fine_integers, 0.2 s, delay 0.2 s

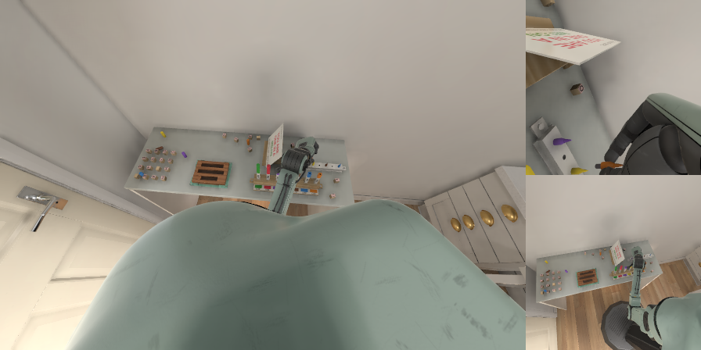R 339 -465 102, -25 -52 -81, 82 -56 10, 0, tips 19 42 148, 22 68 150, 8 53 80, -13 50 71. Base. Head -33 62. Camera 84 -35 775, 39 -25 -88, -54 -84 0
33905,-46539,10248,23947,12133,-6838,0,1932,4227,14799,2220,6772,14961,828,5281,7979,-1348,5037,7140,0,0,0,-5755,10837

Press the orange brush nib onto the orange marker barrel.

27968,-44230,16660,25822,9173,-7657,43,2027,4893,14598,2305,6106,14721,829,5380,7712,-1348,5091,6897,-3,1,3,-5753,10836
